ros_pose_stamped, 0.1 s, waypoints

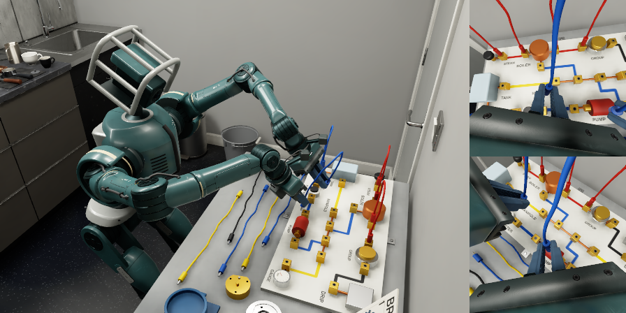R 594 -55 121, 44 37 -82, 76 -64 12, 12. L 637 56 119, 62 3 -78, -25 -94 -23, 12. Base. Camera 749 -945 844, -32 78 -54, 93 37 -2
right_pose: {position: {x: 0.5939, y: -0.0553, z: 0.1208}, orientation: {x: -0.856, y: -0.421, z: -0.292, w: 0.072}}
right_gripper: {position: 0.0121}
left_pose: {position: {x: 0.6367, y: 0.0559, z: 0.1190}, orientation: {x: -0.930, y: 0.159, z: -0.323, w: 0.070}}
left_gripper: {position: 0.0123}
base: {forward: 0.0000, left: 0.0000, turn_left: 0.000}

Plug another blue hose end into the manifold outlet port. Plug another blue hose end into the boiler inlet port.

right_pose: {position: {x: 0.6418, y: -0.0422, z: 0.1082}, orientation: {x: -0.851, y: -0.366, z: -0.361, w: 0.111}}
right_gripper: {position: 0.0004}
left_pose: {position: {x: 0.6917, y: 0.0699, z: 0.1057}, orientation: {x: -0.915, y: 0.067, z: -0.395, w: 0.045}}
left_gripper: {position: 0.0004}
base: {forward: 0.0000, left: -0.0001, turn_left: 0.000}
